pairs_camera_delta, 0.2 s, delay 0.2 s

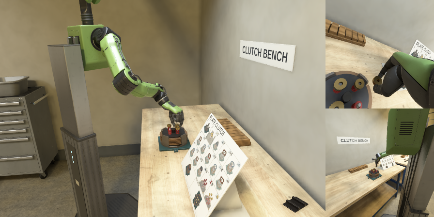R 80 90 1304, 11 96 25, 87 3 -49, 10, tips 15 30 124, 15 65 125, 7 45 63, -10 43 56. Base. Camera 646, -5 -95 -32

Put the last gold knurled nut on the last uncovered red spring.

position x=-44 y=+4 z=+15 rotation rx=+4.1 ry=-4.2 rz=+1.8 grip=-10 thumb thumb_x=+1 thumb_y=+9 thumb_z=-2 index index_x=+2 index_y=-9 index_z=-2 middle middle_x=+0 middle_y=+0 middle_z=+0 ring ring_x=+0 ring_y=+0 ring_z=+0 | base forward=+0 left=+0 turn_left=+0.0
